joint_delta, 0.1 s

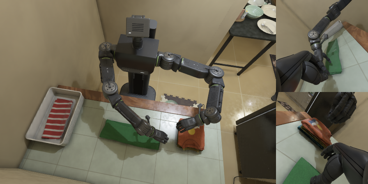R joints 89 -14 -94 44 117 -49 -38, 537 245 917, 1 11 -99, 7 99 12, 61, tips 13 3 104, 18 76 105, 3 75 105, -11 76 102, -23 77 91. L joints 99 83 -91 96 135 -67 -59, 473 343 1012, 11 -24 -97, -40 88 -26, 6, tips 12 -30 104, 18 -48 105, 3 -49 105, -11 -49 102, -23 -51 92. Torso joints 646. Base. Camera 760 122 1909, -46 -7 -89, -18 98 2

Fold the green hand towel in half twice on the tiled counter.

R517541503563501507525501t500500500i500500500m500500500r500500501l499501499 L497496499503498508502499t500500500m500501500r500500500l500500500 B500500500
